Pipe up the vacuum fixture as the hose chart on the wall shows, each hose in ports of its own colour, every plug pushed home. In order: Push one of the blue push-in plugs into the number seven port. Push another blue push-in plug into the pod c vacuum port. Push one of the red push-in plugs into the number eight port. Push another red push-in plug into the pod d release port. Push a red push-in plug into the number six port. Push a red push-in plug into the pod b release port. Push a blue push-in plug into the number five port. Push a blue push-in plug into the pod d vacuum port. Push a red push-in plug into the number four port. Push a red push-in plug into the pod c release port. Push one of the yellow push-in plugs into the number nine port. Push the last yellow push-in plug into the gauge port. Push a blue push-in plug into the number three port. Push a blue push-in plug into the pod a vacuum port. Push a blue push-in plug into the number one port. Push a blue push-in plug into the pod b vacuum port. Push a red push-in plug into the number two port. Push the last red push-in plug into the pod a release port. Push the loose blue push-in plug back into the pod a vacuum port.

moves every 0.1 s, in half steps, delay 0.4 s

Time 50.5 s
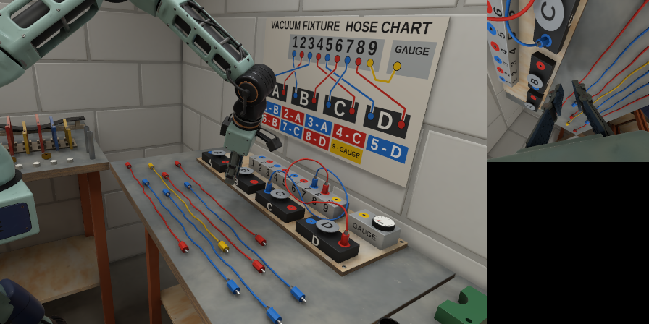C522 R494588454484588545466538414023e434476432

R428514591513524542500e506528519
R427514593511524543500e506528519
R431516589510522542500e506530519
R435516583510522539500e506530519
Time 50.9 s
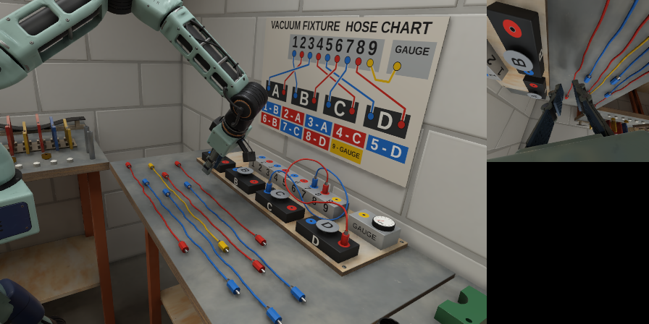C522 R479591474466576556440528425023e435481437

R441518572509520532500e502526517
R453516559507514523500e500522516
R467512542505508515500
R481508524504506507500
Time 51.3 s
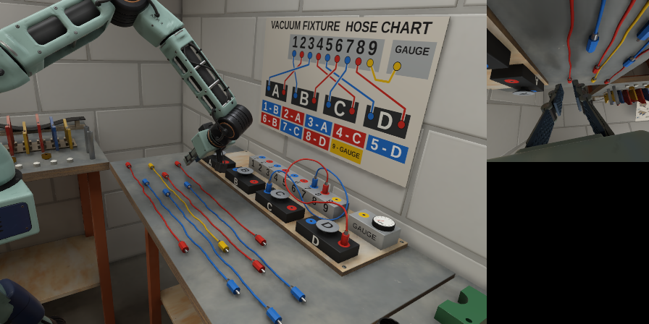C522 R463594494455558568421510439023e436488442

R491506511
hold
hold
hold
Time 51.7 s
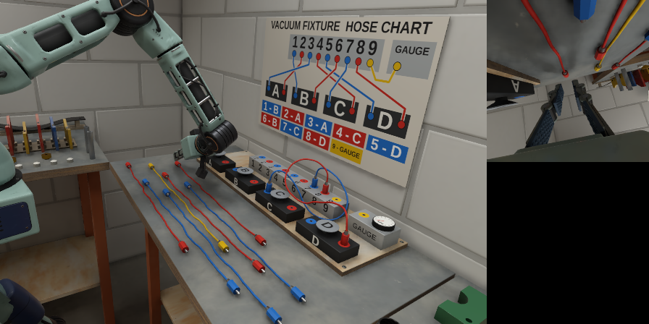C522 R454597506453548574415500447023e436492445

hold
R497508508
R492520515500498500500
R489528518
R492528515
R495522510
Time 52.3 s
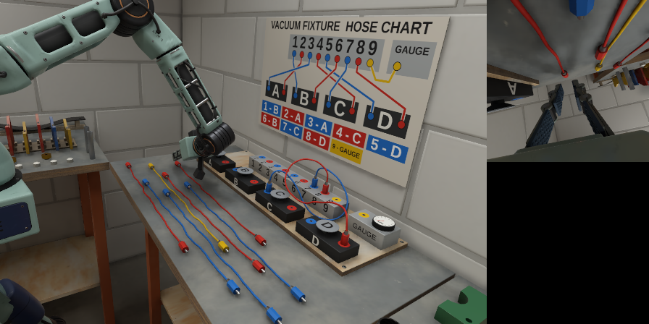C522 R453598507454547575415499448023e436493445

R497514505500500500476
R498506501
R500502500
hold
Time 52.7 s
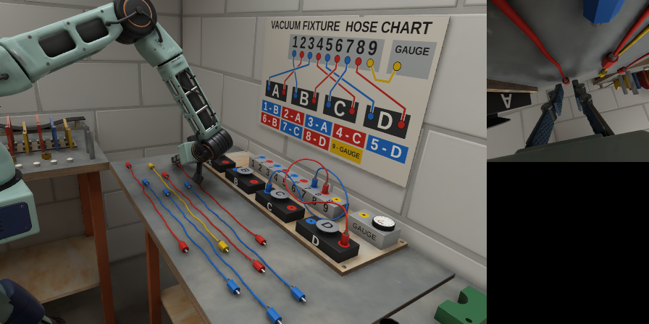C522 R451603511453547575415499447023e437497447

R500498500
R503492497
R506480495500498497500
R511466488498494491500
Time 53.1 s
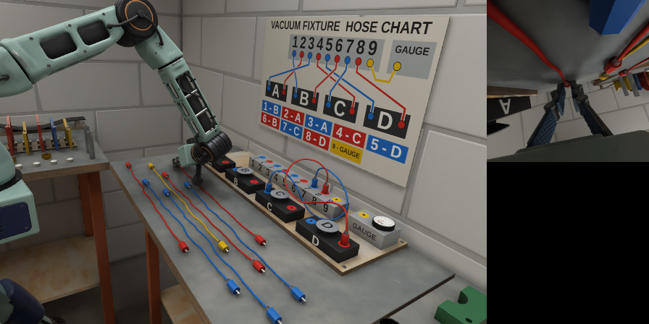C522 R451605511453547575415499447014e437499448

R520456483495488485500e479464494
R537452479494482478500e481466493
R556454473494478471500e486470491
R573462468492476467500e495482491
